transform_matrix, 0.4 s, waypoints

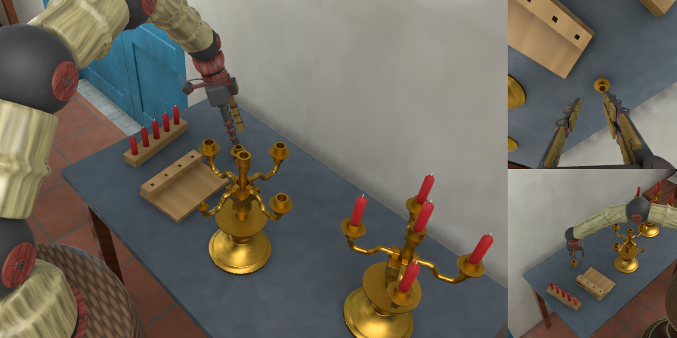R 698 342 861, 21 -20 -96, 65 76 -2, 47. Base. Camera 64 -450 1700, 48 53 -70, 77 -64 4
matrix: -0.733 0.647 0.210 0.698 0.614 0.763 -0.202 0.342 -0.291 -0.019 -0.957 0.861; gripper: 0.047
base: 0.000 0.000 0.000

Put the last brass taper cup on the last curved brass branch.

matrix: -0.733 0.644 0.221 0.721 0.614 0.765 -0.195 0.359 -0.294 -0.008 -0.956 0.817
